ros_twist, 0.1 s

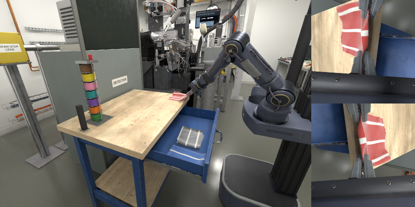R 571 -86 879, 67 24 -70, 73 0 69, 3. L 573 3 880, 67 -24 -70, -73 0 -69, 4. Base. Camera 315 1096 1247, 42 -83 -37, -90 -44 -3

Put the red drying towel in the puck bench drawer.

right_twist: {linear: {x: -0.009, y: 0.041, z: 0.083}, angular: {x: -0.03, y: 0.34, z: 0.00}}
right_gripper: {position: 0.003}
left_twist: {linear: {x: -0.008, y: 0.036, z: 0.086}, angular: {x: -0.03, y: 0.36, z: 0.03}}
left_gripper: {position: 0.002}
cmd_vel: {linear: {x: 0.000, y: 0.000}, angular: {z: 0.00}}
